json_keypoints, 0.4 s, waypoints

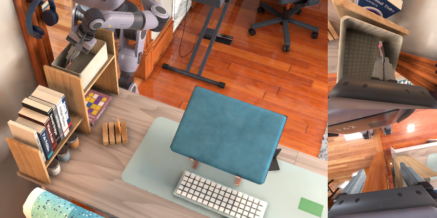R 275 47 476, 0 0 -100, 0 100 0, 94. L 563 202 333, 24 -45 -86, 1 -89 46, 6. Camera 1550 1022 1510, -59 -25 -77, -42 91 2
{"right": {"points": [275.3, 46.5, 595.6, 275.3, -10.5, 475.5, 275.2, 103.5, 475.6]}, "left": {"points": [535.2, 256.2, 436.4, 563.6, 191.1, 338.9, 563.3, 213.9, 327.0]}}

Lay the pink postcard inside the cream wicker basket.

{"right": {"points": [275.3, 46.3, 595.6, 275.3, -10.6, 475.5, 275.2, 103.4, 475.6]}, "left": {"points": [535.1, 259.1, 434.6, 563.1, 200.4, 333.2, 563.0, 218.9, 324.6]}}
